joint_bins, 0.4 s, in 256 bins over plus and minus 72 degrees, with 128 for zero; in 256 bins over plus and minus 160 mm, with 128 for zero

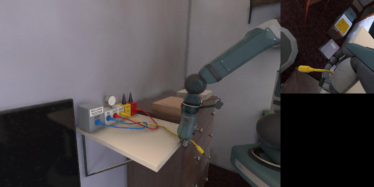R joints 23 -11 140 43 -62, 302 -129 1, -37 -42 -83, 70 46 -54, 0, tips 18 36 106, 19 52 108, 7 45 63. Torso joints 539. Base. Camera 586 353 298, -17 -97 -19, -98 17 0

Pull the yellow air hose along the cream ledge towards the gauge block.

130 126 116 134 167 0 128 128 128 128 128 128 128 128 128 128 128 128 128
